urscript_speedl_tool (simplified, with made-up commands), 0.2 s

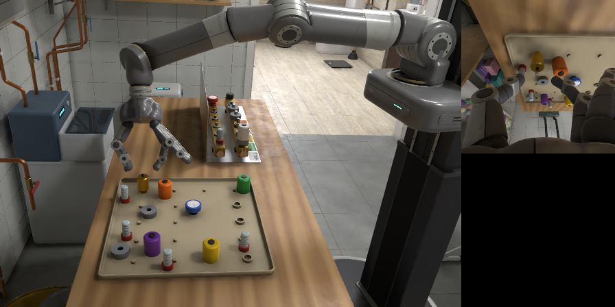R -203 581 1006, 7 92 -40, 100 -4 8, 53, tips 0 -39 176, 30 123 159, 0 37 178, -30 122 160. Base. Camera 677, 3 47 88, 100 -6 0

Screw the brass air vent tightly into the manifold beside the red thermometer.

speedl(in_tool([0.004, -0.002, 0.014, 0.01, -0.01, 0.01]), a=5)
rq_move(167)
set_thumb([0.000, 0.000, 0.000])
set_index([0.000, 0.000, 0.000])
set_middle([0.000, 0.000, 0.000])
set_ring([0.000, 0.000, 0.000])
set_base([0.000, 0.000, 0.00])
